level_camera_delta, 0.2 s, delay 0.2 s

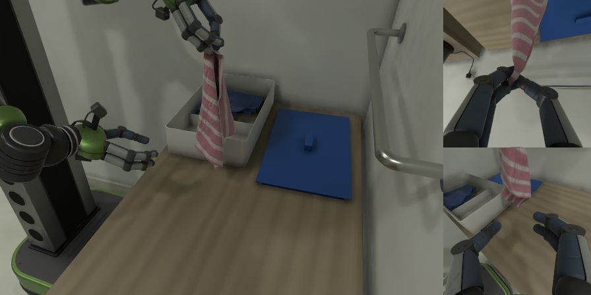R -167 412 570, 84 42 33, 37 0 -93, 53, tips 0 -36 146, 12 34 147, -12 35 146. L -15 202 616, 52 74 -42, 62 0 78, 0, tips 0 -2 143, 12 -5 147, -12 2 144. Base. Camera 574, 0 58 81, 100 1 0

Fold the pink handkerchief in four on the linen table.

R500500500500503500501t500500500i500500500m500500500 L499502500487484505500t500473479i500528483m500519488 B500500500
